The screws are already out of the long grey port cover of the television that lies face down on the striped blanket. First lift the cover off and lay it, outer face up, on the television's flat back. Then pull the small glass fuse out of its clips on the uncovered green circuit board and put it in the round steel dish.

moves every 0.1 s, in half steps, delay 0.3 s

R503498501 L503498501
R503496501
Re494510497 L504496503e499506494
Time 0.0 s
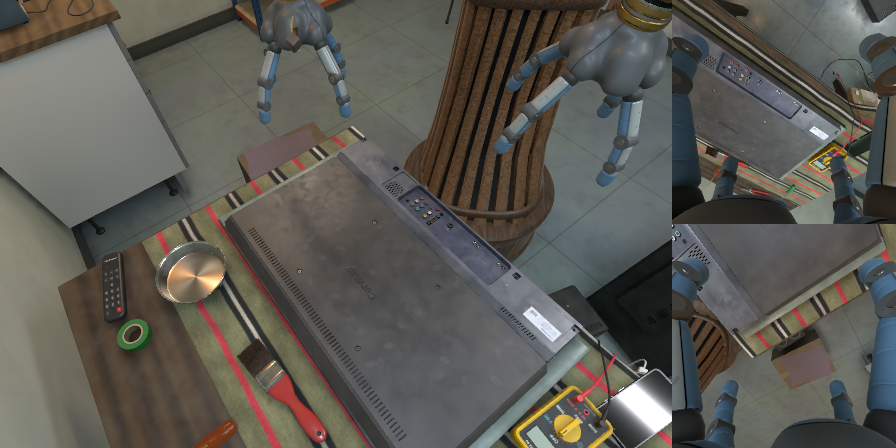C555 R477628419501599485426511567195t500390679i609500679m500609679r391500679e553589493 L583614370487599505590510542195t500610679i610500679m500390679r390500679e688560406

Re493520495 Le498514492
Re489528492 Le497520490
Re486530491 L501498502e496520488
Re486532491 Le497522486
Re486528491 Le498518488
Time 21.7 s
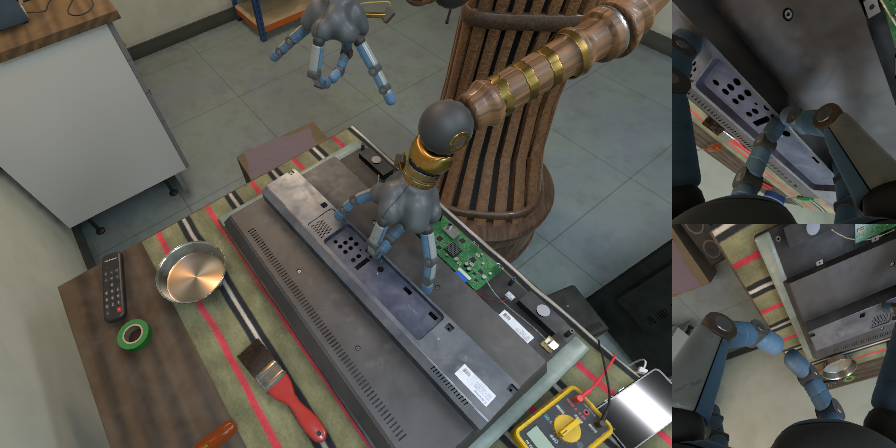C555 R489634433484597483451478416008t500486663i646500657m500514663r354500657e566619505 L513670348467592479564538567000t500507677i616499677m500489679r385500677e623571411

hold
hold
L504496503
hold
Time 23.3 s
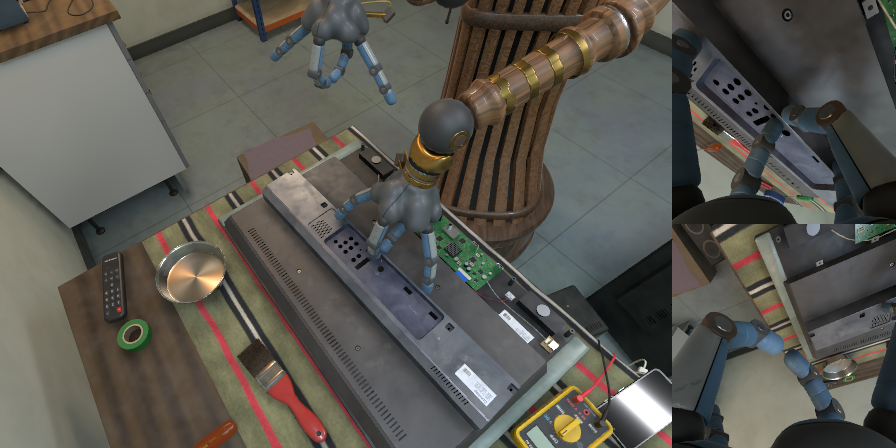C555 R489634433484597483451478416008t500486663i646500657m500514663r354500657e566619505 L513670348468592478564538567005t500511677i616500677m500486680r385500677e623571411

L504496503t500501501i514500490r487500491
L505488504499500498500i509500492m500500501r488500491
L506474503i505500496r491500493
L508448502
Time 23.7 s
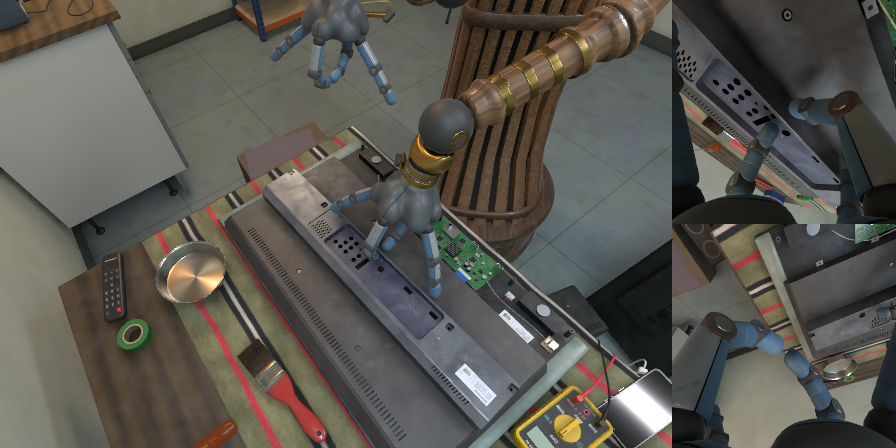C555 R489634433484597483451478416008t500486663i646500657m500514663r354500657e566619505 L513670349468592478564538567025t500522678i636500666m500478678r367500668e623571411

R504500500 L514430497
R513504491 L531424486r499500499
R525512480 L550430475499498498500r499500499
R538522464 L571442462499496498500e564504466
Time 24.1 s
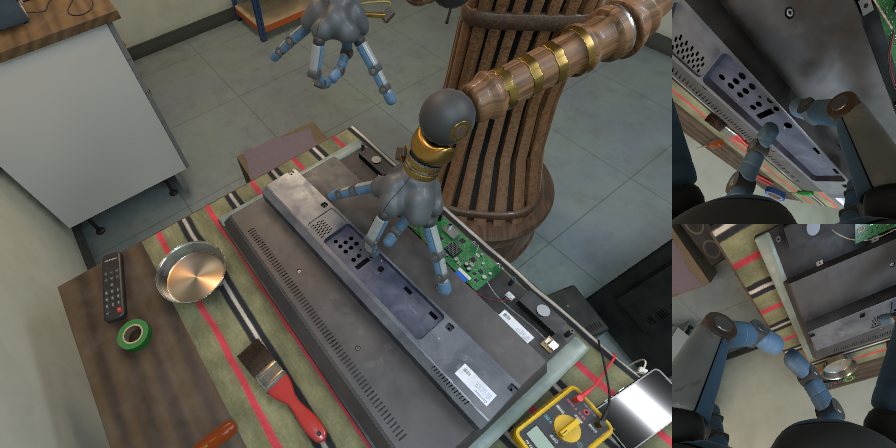C555 R489634433484597483451478416008t500486663i646500657m500514663r354500657e566619505 L514664349468592478564538566025t500522679i646500658m500477679r356500659e627572409

R550532453 L583452456499496498500
R559538444 L590456452499496498500
R561544440 L591456454499496498500
R559546441 L590456452498494496500
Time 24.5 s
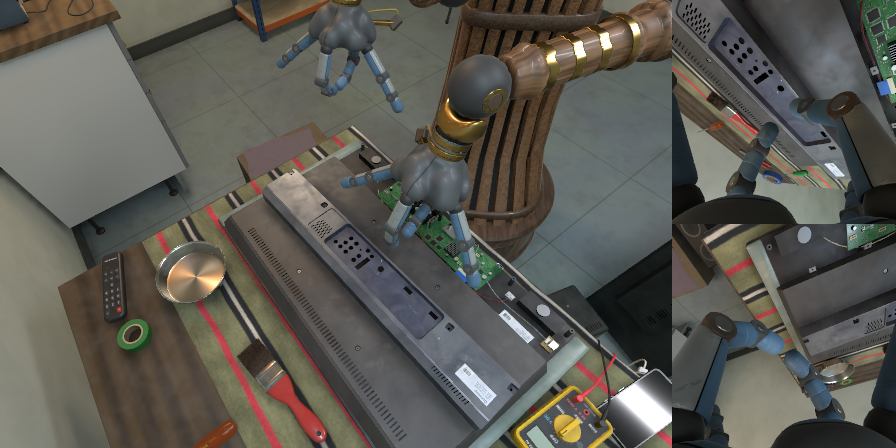C555 R494637428484597484451478416008t500486663i646500657m500514663r354500657e567619506 L524650343469592476564538567025t500522679i646500658m500477679r355500658e641574402

R557546445 L588456453498494496500e558496478
R550542453 L588456453498496496500e558492478
R539536463 L590456452498496496500e556492482
R534530470 L590456452499496498500
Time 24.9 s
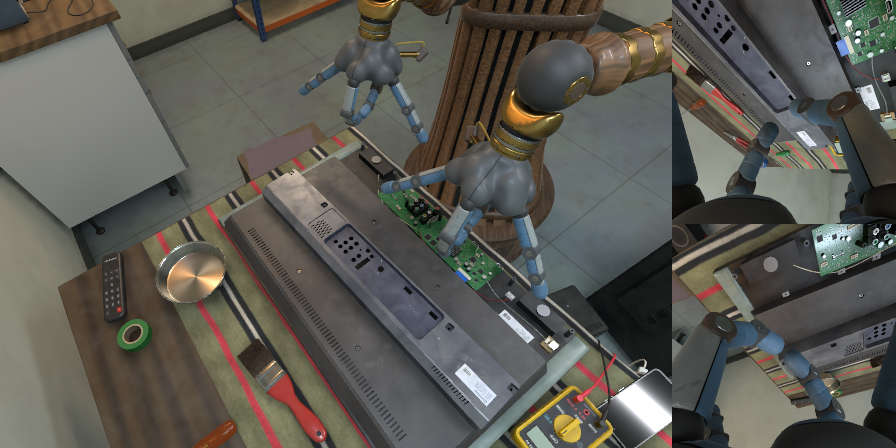C555 R506647415484597484451478416008t500486663i646500657m500514663r354500657e569619507 L543640333471592474562539569025t500522679i646500658m500477679r354500658e657577398

R531528472 L586458454499496498500
R529530473 L581460457498496496500
R527530474 L569464463498496496500
R525530475 L552474475499496498500
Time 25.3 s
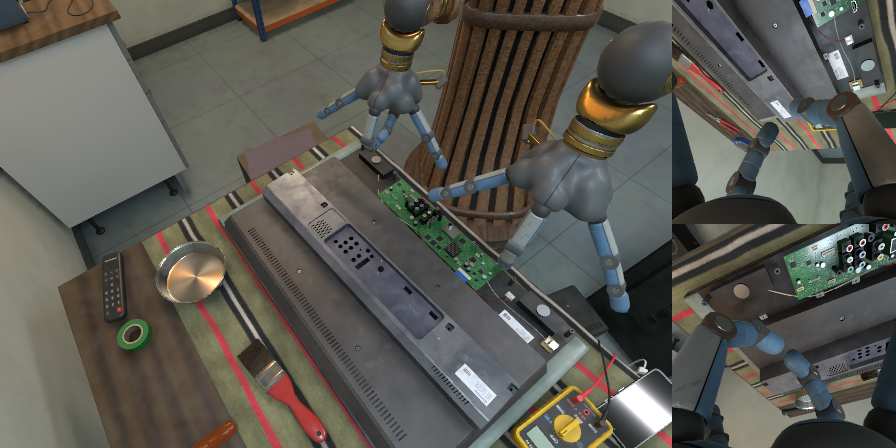C555 R515656405484597484451478416008t500486663i646500657m500514663r354500657e569619507 L562631322473592472560539570025t500522679i646500658m500477679r354500658e671576395

R526530477 L533484485
R526532477 L515492494
R524530478
R519526481
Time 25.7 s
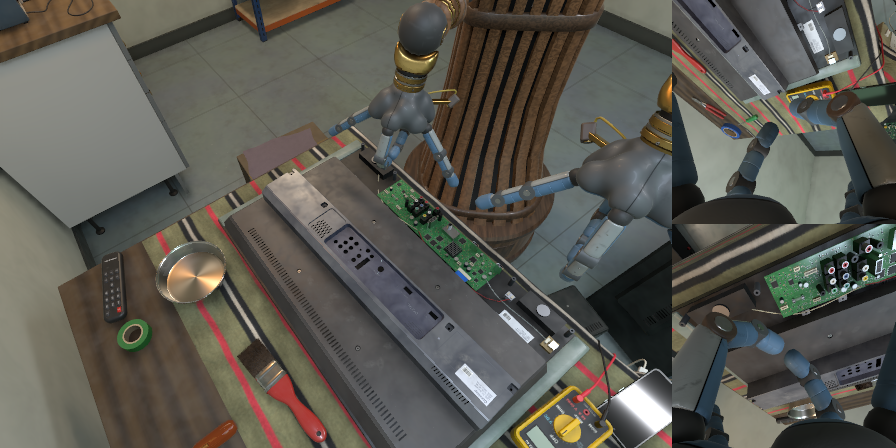C555 R521663399484597484451478416008t500486663i646500657m500514663r354500657e568619506 L577624314475592470559539571025t500522679i646500658m500477679r354500658e679576393

R516520487
hold
R504500500
R501498502
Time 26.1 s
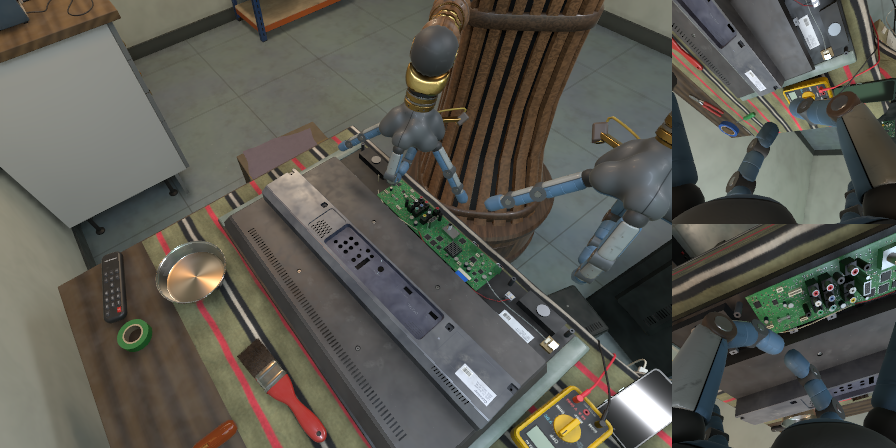C555 R526670394484597484451478416008t500486663i646500657m500514663r354500657e568619504 L579623313476592470559539571025t500522679i646500658m500477679r354500658e680575393

hold
hold
R501500502500498500500
R500508500503494501500
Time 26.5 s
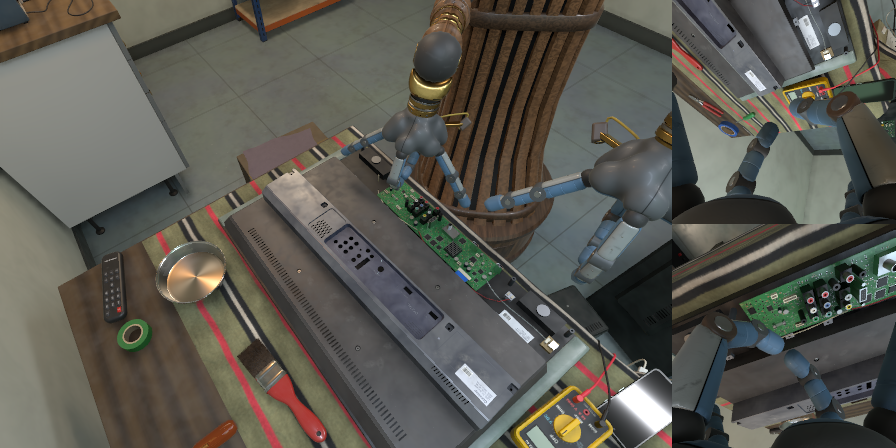C555 R527671393484597483451478416008t500486663i646500657m500514663r354500657e567619504 L579623313476592470559539571025t500522679i646500658m500477679r354500658e680575393

R498520496507490501500
R494532494510486502500
R494538494512484501500
R495530496509488500500
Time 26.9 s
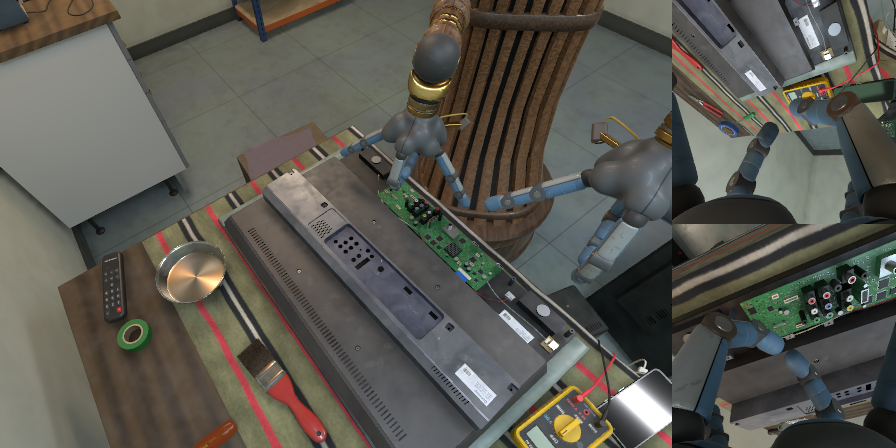C555 R527672393484597484453478415008t500486663i646500657m500514663r354500657e567619503 L579623313476592470559539571025t500522679i646500658m500477679r354500658e680575393

R499520498504492500500
R500516500
R500514500
R501512502
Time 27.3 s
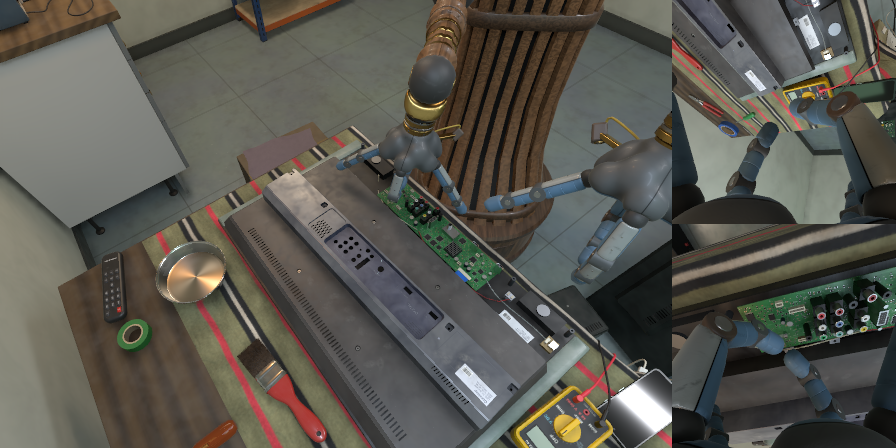C555 R526680392485598490462485409008t500486663i646500657m500514663r354500657e565619499 L579623312476592470559539571025t500522679i646500658m500477679r354500658e680575393

R501512502
R501514502
R501512502
R501506502
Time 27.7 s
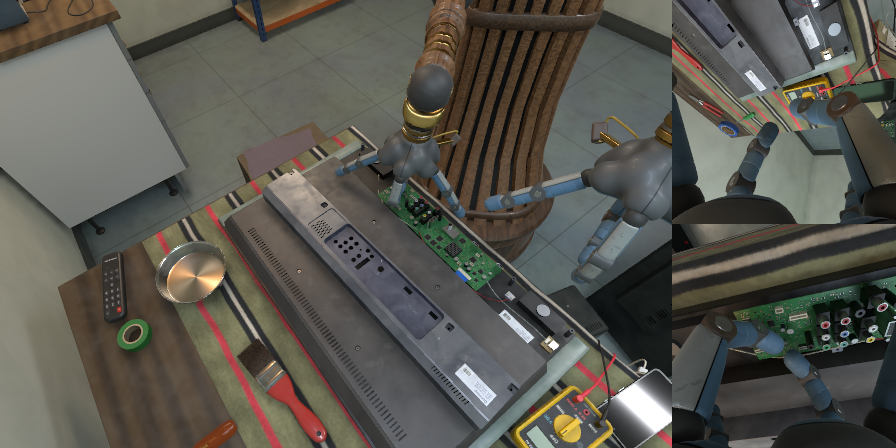C555 R526683391485598491463486408008t500486663i646500657m500514663r354500657e564619499 L579623313476592470559539571025t500522679i646500658m500477679r354500658e680575393

hold
hold
Rt500504501m500495500
hold
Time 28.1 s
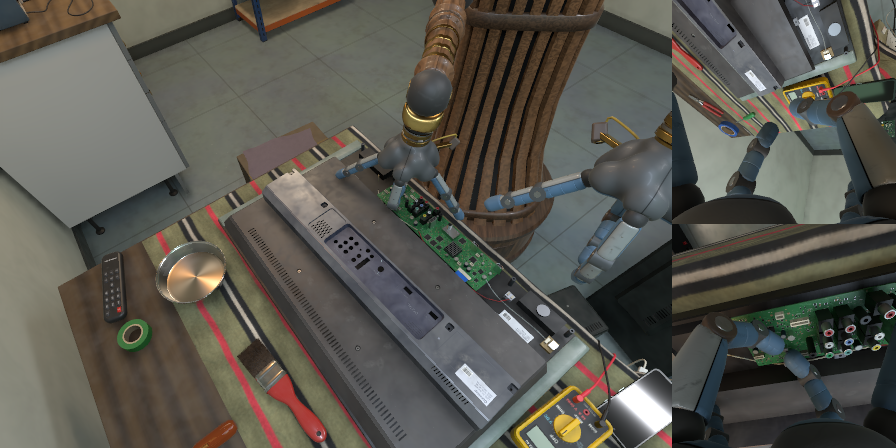C555 R525686391485598490463486408008t500487662i646500657m500514663r354500657e565619499 L579623313476592470559539571025t500522679i646500658m500477679r354500658e680575393

Rt500504501m500500499
Rt500502498i499500501m500495496r501500501
Rt500507492i495500504m500486488r505500504
Rt500512488i493500506m500478482r507500506
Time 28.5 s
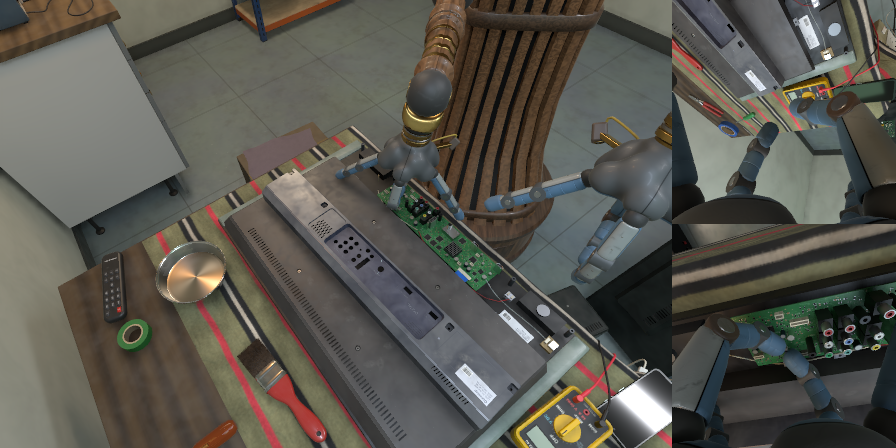C555 R525686391485598490463486408004t500489663i646500657m500513664r354500657e564619499 L579623313476592470559539571025t500522679i646500658m500477679r354500658e680575393

Rt500514487i492500506m500477481r508500506
Ri492500506r508500506
R502500504500500500500i492500506m500478482
Ri492500505r508500506
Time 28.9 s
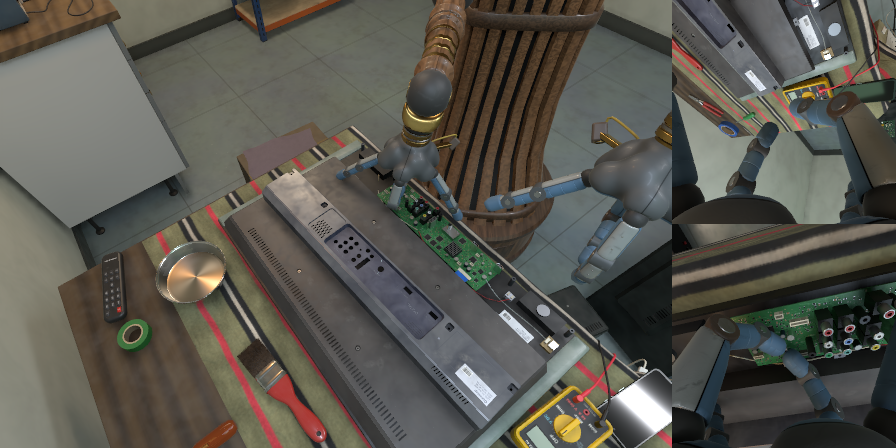C555 R525686391485598490463486408003t500489662i642500661m500512662r356500659e564619499 L579623313476592470559539571025t500522679i646500658m500477679r354500658e680575393

Rt500514487i492500505
Ri492500505r508500506
Ri492500505
Ri491500505
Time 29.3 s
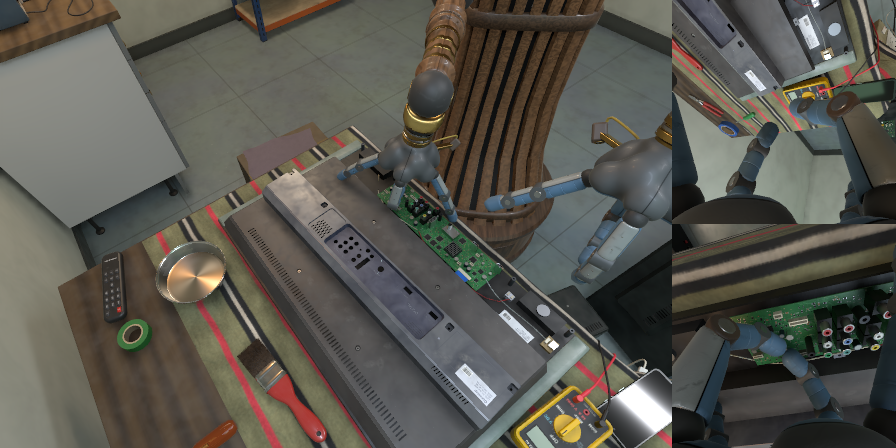C555 R525686391484598491463486408002t500489662i633500668m500511662r358500661e564619498 L579623313476592470559539571025t500522679i646500658m500477679r354500658e680575393

R502498504
R502496504i492501504
R500494504
Rt500515486i492501504r508500506
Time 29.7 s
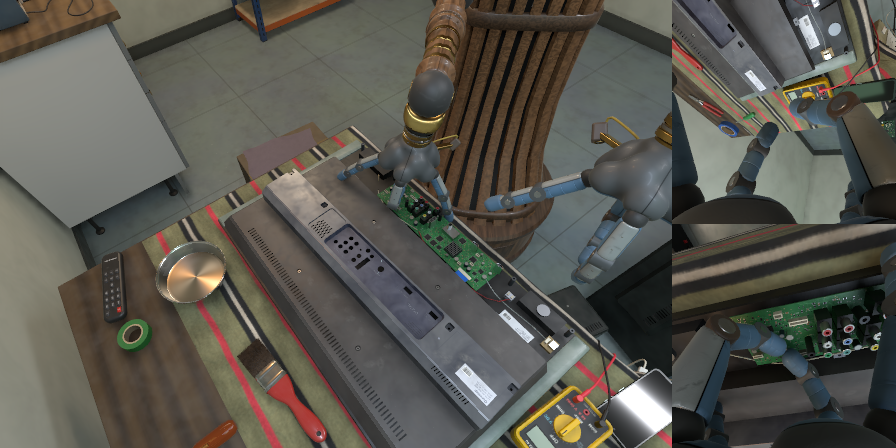C555 R525686391484598491463486408002t500490662i626499672m500511662r358500661e564619498 L579623313476592470559539571025t500522679i646500658m500477679r354500658e680575393

hold
hold
hold
hold
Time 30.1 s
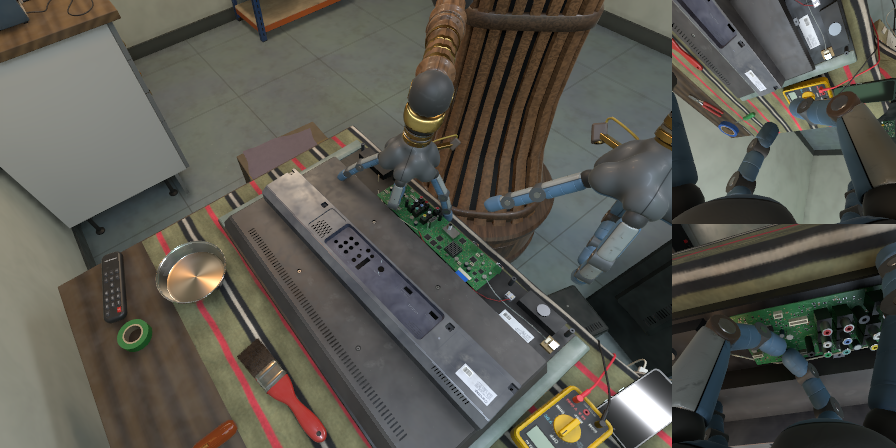C555 R525686391484598491464486408002t500490663i623498673m500511663r359500661e564619498 L579623312476592470559539571025t500522679i646500658m500477679r354500658e680575393

R502494504
hold
hold
hold
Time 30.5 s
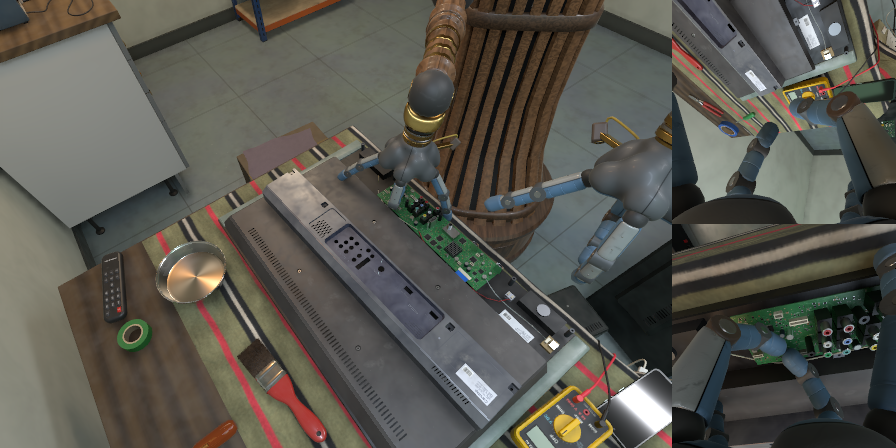C555 R526686391484598491464486408002t500490663i622498674m500511663r359500662e565619499 L579623313476592470559539571025t500522679i646500658m500477679r354500658e680575393

R499494503
hold
Rt500514485i494502503r508500506
R499492503
